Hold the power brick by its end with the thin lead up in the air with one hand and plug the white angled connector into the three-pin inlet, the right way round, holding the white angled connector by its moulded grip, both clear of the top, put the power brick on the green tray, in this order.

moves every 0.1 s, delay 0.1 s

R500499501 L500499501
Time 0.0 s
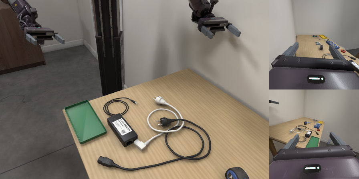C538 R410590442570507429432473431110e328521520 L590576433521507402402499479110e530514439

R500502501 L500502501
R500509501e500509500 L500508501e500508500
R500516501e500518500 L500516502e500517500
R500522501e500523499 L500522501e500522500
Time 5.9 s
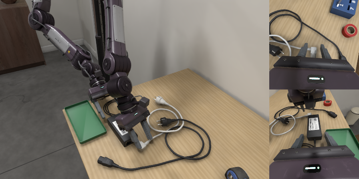C538 R480646389547551429416500445074e392579481 L510646354540582459429500430035e482539443

R506509491 L502509499
R505506493500501501500 L502506500
R503504495 L501504501
R502502497 L501502501
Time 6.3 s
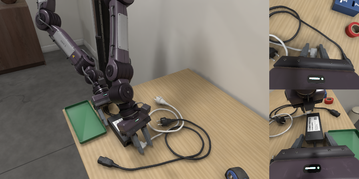C538 R482650385547552428416500445074e398578479 L511651353540582459429500430035e485543443

hold
hold
R499499501500500500460 L499498502500500500464
R499499501500500500460 L499498502
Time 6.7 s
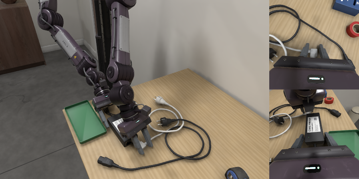C538 R483651384546552428416500446074e401578478 L511652353540582459429500430035e486545443

R500499501500500500460
R500499501499500500460
R500499502499500500460
R500499502500500500490
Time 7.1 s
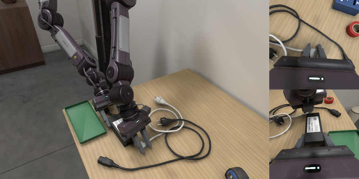C538 R483651384546552428416500446060e401578478 L511652353540582459429500430024e487545443

R500499501500499499490
R499499501499499500490
R499499501500500500500
hold
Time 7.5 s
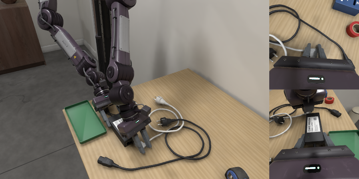C538 R483651384547552428416500445060e401578478 L511652353540582459429500430024e487545443

hold
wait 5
R499499501 L499497503
hold
hold
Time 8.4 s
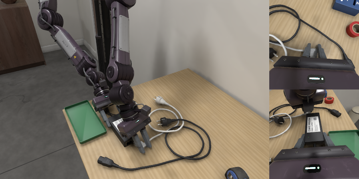C538 R483651384547552428416500445060e401578478 L511651353540582459429500430024e486544443

hold
R500492501499500500500 L503493500500501501500e500501500
R501484501500500502500 L506487497500501502500e498495499
R503473501499499502500 L509479495500502503500
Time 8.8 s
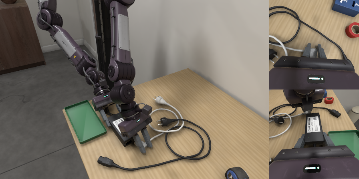C538 R483649384545554429416498445060e398578478 L512649352538583459428499431024e484543443

R504465501499498503500 L513475493500502504500
R508464502499498504500 L515474490500503505500
R514468502499498506500 L518477489500504506500
R523476501500497508500 L522482486500505508500
